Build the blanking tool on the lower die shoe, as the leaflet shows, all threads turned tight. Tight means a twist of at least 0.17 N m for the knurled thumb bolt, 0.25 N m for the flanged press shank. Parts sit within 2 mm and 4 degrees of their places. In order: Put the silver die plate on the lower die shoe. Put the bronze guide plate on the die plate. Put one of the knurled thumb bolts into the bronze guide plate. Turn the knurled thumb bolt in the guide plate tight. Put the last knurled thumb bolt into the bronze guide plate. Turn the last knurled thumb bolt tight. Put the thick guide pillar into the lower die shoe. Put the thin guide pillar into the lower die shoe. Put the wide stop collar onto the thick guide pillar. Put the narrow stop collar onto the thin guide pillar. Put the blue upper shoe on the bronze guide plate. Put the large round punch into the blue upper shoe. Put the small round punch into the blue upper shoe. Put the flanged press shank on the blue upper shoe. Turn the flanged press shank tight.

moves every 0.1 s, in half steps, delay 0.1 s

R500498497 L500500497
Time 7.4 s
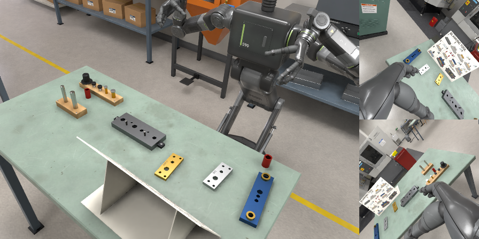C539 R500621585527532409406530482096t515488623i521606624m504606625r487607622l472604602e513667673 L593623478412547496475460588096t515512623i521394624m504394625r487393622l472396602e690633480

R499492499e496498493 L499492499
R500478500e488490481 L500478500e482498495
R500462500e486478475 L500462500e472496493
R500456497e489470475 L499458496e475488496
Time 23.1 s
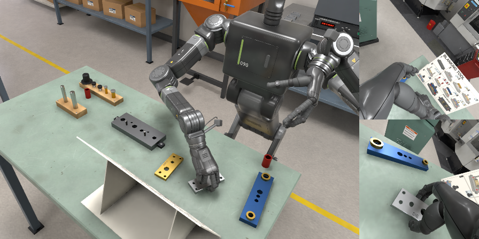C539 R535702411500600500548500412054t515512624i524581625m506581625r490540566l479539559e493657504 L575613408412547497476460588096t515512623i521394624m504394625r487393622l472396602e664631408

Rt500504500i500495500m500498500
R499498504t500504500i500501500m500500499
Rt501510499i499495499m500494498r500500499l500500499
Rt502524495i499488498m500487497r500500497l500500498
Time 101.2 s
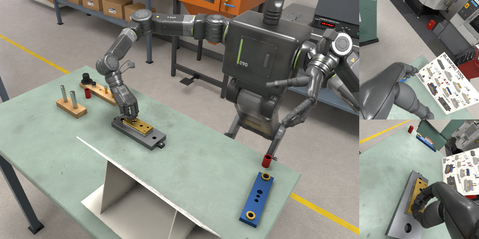C539 R459689484500600499567499426011t515535623i525563626m505557624r490543556l478542551e468622569 L575613408412547497476460588096t515512623i521394624m504394625r487393622l472396602e665631408

R509496506502536498500
R507496506500524498500
hold
R507496504
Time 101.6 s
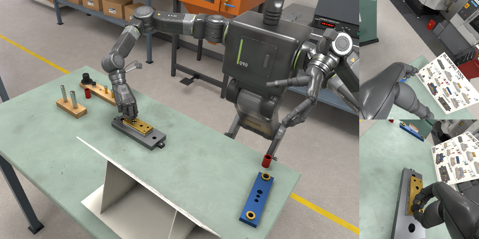C539 R459689484500600499550499413010t512535623i526561626m506558624r490543556l478542551e469621574 L575613408412547497476460589096t515512623i521394624m504394625r487393622l472396602e665631408

hold
R507496504502502500500
R507496504502516500500t513532484
R507496504502530500500
R507496504500538500500
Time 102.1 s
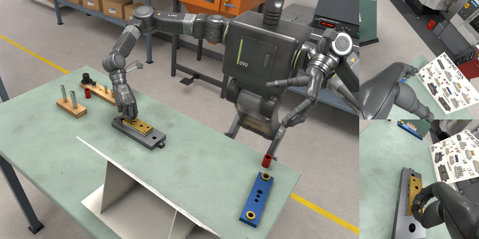C539 R459689484500600499548499412010t512535623i526561626m506558624r490543556l478542551e470621575 L574613408412547497476460589096t515512623i521394624m504394625r487393622l472396602e665631408

R507496504500540498500
R505496503500540498500t515532484i493475489m499486494
R505496503502538500500
R506496501502524500500t517532484
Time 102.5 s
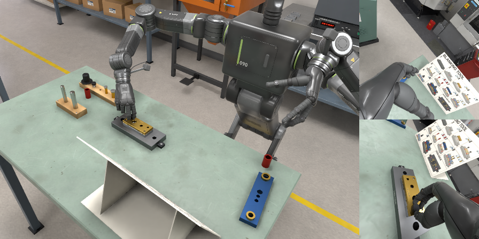C539 R460689485500600499519499402010t510535623i526560626m506559624r490543556l478542551e471620580 L575613408412547497476460589096t515512623i521394624m504394625r487393622l472396602e665631408

Ri494474488m501490495
hold
Rt518533483i494474487
R510496502500502500500i491473487m500492496
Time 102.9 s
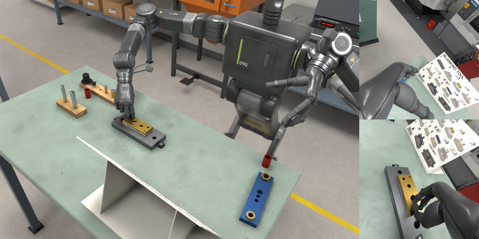C539 R459689484500600499509499400008t512535623i528561626m506555624r490543556l478542551e472620581 L574613408412547497476460589096t515512623i521394624m504394625r487393622l472396602e665631408

R510496502500516500500
R510496502502530500500
R510496502502538500500
R510498502502540498500
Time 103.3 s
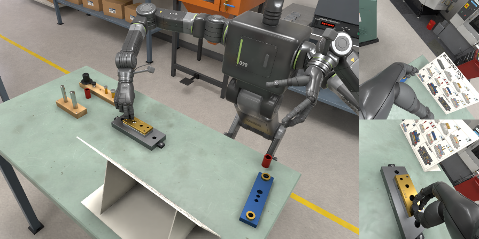C539 R459689485500600499498499400008t511535623i527561626m506555624r490543556l478542551e472620583 L574613408412547497476460589096t515512623i521394624m504394625r487393622l472396602e665631408

R508498502500542498500
R508498502500538500500
R510496500500524500500t519532483i493472486m499494497
Rm500498499
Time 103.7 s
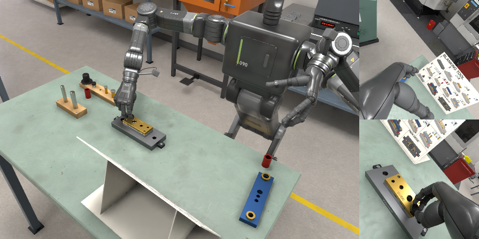C539 R459689485500600499470499405005t510537622i527561626m506552622r490543556l478542551e473620584 L574613408412547497476460589096t515512623i521394624m504394625r487393622l472396602e665631408

hold
Rt508528486i498480491m500494496
R514508501502500498500t506527487i499483493m499491495
R514506501t505519493i500489496m500498499r500499502l500499501
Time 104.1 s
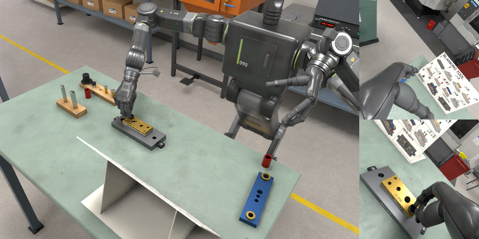C539 R458687485499600498466498406000t513540621i521556624m506550621r490543556l478542551e473620584 L575613408412547497476460589096t515512623i521394624m504394625r487393622l472396602e665631408

Rt503499501i501502500m501510503r500499504l501497503
R514504501t503485503i502511501m501516504r500497507l501498507
R514502501t503482503i502513501m501516504r500498508
Rt504482502i502513501m500510502r500499505l500500504e497492495
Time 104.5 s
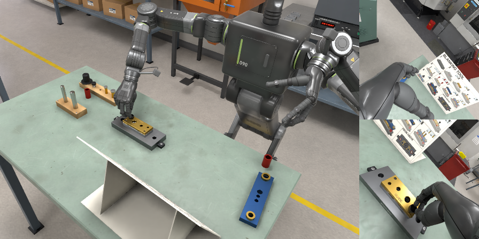C539 R459687485500600498465498406004t512539622i523558624m506558623r490541560l479539555e473620584 L575613408412547497476460589096t515512623i521394624m504394625r487393622l472396602e665631408

Ri500505501r500500502l500500502
R500498500502500500500t500498500i499500500r500500501
R500500500t499502500i500498500r500500501
hold
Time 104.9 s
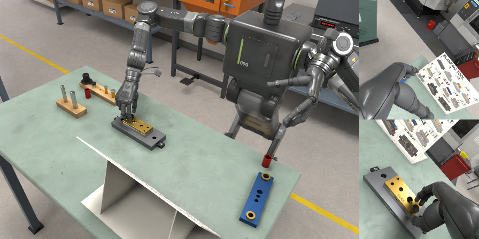C539 R460687485500600499466499406032t516522624i524570626m506568625r490540565l479539559e473619584 L575613408412547497476460589096t515512623i521394624m504394625r487393622l472396602e665631408

hold
Rt500501500
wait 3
R502502498500494500500t500502500i499499500m500499500
R503504497500484500500t501507499i499496499m500496499r500500499l500500499
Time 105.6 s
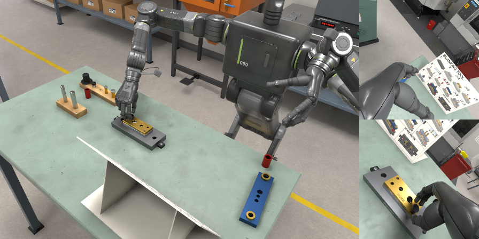C539 R460688485500600500466500406028t515525624i524568625m506568625r490540566l479539559e473619583 L575613408412547497476460589096t515512623i521394624m504394625r487393622l472396602e665631408

R502502498500464500500t500502500i500498500m500499500r500500501l500500501
R500500500500444500500t500507498i500496499m500496499r500500499l500500499
R498498500500436500500t499498500i500501500m500501500r500500501l500500501
R498498498500434500500
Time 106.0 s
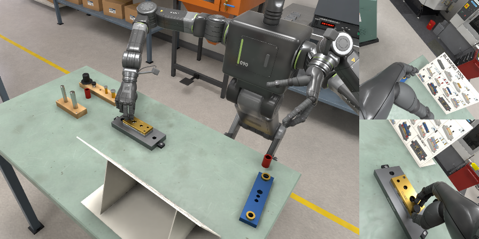C539 R460688485500600500490500401021t515530624i524565625m506566625r490540566l478539559e472619583 L575613408412547497476460589096t515512623i521394624m504394625r487393622l472396602e665631408

R500496498500428500500t500496501i500502501
R502498498498418500500t500498501
R502498498498410500500
R502498498500408500500
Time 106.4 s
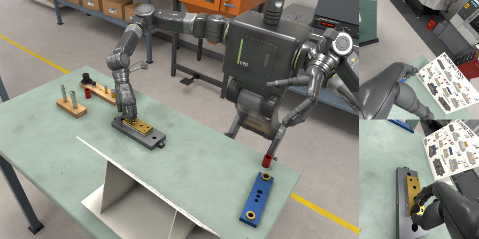C539 R460688485500600500534501406025t515527624i523567625m506567625r490540566l478539560e470620576 L575613408412547497476460589096t515512623i521394624m504394625r487393622l472396602e665631408

R502498500500408500500
R502500500500408500500
R500500500500422500500
R502500500502456500500
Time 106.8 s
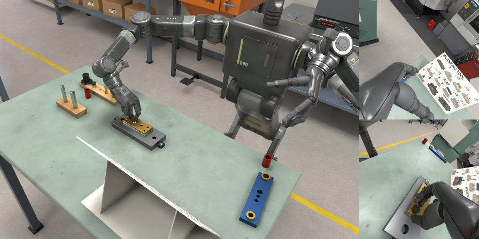C539 R460688484501600499589499454025t515527625i524567626m506567625r490540566l478539560e467623560 L575613408412547497476460589096t515512623i521394624m504394625r487393622l472396602e665631408

R502500500502486502500
hold
hold
hold
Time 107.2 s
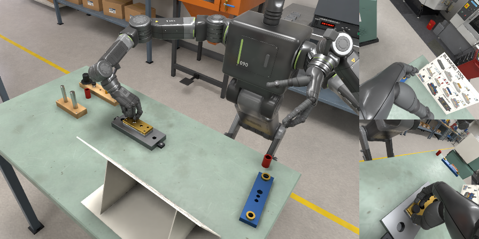C539 R460689484500600500596500473025t515527625i524567626m506567625r490540566l478539560e467624555 L575613408412547497476460589096t515512623i521394624m504394625r487393622l472396602e665631408

R500498502t500503500i500497500m500499501
R500500502500502500500t500506500i500494500m500496501
R500500502500504500500t500506500i500494500m500495500
R502498502500508500500t500506500i500494500m500494500
